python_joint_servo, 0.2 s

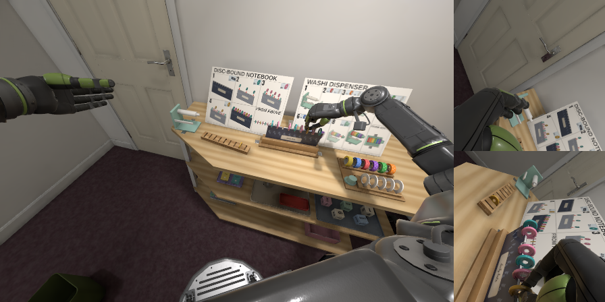R joints 47 73 -36 73 110 -64 -68, 521 -487 138, 29 -3 -96, 61 78 16, 0, tips 14 40 123, 16 53 126, 7 45 62, -10 43 56, -22 41 50. L joints 59 52 -23 119 65 -71 120, 520 172 390, 39 -90 -20, -83 -43 34, 96, tips 15 12 123, 21 -106 124, 4 -106 125, -13 -107 122, -28 -104 102. Torso joints 356. Base. Camera 97 -18 545, 67 -17 -73, -24 -97 0
right.servo_j([0.819, 1.273, -0.625, 1.272, 1.916, -1.116, -1.190])
right.gripper.move(0.000)
right.move_thumb(0.014, 0.040, 0.123)
right.move_index(0.016, 0.053, 0.126)
right.move_middle(0.007, 0.045, 0.062)
right.move_ring(-0.010, 0.043, 0.056)
right.move_little(-0.022, 0.041, 0.050)
left.servo_j([1.021, 0.901, -0.395, 2.080, 1.136, -1.241, 2.087])
left.gripper.move(0.096)
left.move_thumb(0.015, 0.012, 0.123)
left.move_index(0.021, -0.106, 0.124)
left.move_middle(0.004, -0.106, 0.125)
left.move_ring(-0.013, -0.107, 0.122)
left.move_little(-0.028, -0.104, 0.102)
torso.move(0.356)
base.move(0.000, 0.000, 0.000)

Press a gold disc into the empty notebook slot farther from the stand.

right.servo_j([0.801, 1.260, -0.634, 1.258, 1.915, -1.110, -1.207])
right.move_thumb(0.018, 0.063, 0.113)
right.move_index(0.021, 0.027, 0.113)
right.move_little(-0.021, 0.041, 0.050)
left.servo_j([1.025, 0.897, -0.398, 2.076, 1.134, -1.243, 2.087])
